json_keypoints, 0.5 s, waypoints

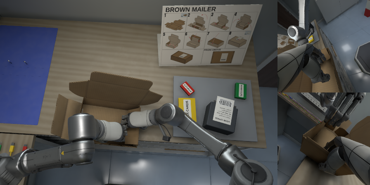R 561 -80 882, -2 22 -98, -3 97 22, 28, tips 15 29 133, 25 77 134, 7 70 133, -11 79 132. L 487 3 1004, -1 26 -97, -19 95 25, 50, tips 13 -18 134, 25 -84 135, 6 -84 135, -11 -85 131. Base. Camera 378 -117 1882, 33 2 -94, 6 -100 0
{"right": {"points": [563.6, -106.4, 998.8, 561.8, -103.7, 876.5, 560.2, -56.5, 887.1], "thumb": [15.1, 29.0, 133.2], "index": [24.9, 76.9, 134.4], "middle": [6.6, 70.2, 133.5], "ring": [-11.2, 79.4, 131.6]}, "left": {"points": [489.1, -27.9, 1120.1, 480.9, 36.0, 1013.0, 493.9, -30.4, 995.2], "thumb": [13.2, -17.7, 134.2], "index": [24.9, -83.6, 135.3], "middle": [6.3, -83.9, 135.4], "ring": [-11.1, -84.9, 131.2]}, "base": [0.0, 0.0, 0.000]}

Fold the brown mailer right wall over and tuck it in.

{"right": {"points": [562.6, -120.3, 990.3, 561.6, -98.8, 871.1, 560.3, -66.7, 881.7], "thumb": [13.1, 66.0, 117.6], "index": [22.9, 52.1, 127.5], "middle": [6.3, 63.5, 130.8], "ring": [-10.9, 68.7, 128.8]}, "left": {"points": [489.6, -28.2, 1119.8, 481.4, 35.6, 1012.7, 494.4, -30.5, 995.0], "thumb": [12.9, -18.0, 134.1], "index": [24.8, -83.1, 135.3], "middle": [6.3, -84.5, 135.4], "ring": [-11.1, -84.7, 131.2]}}
